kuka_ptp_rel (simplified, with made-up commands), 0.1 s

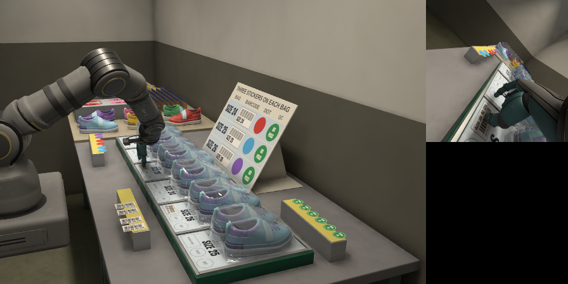R joints 11 54 49 99 14 21 -83, 432 325 17, 1 15 -99, 5 99 15, 20, tips 13 22 104, 18 73 106, 5 37 62. Torso joints 537. Base. Camera 162 -991 505, 35 89 -30, 93 -36 1

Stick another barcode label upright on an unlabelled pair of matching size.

GRIP(19.6)
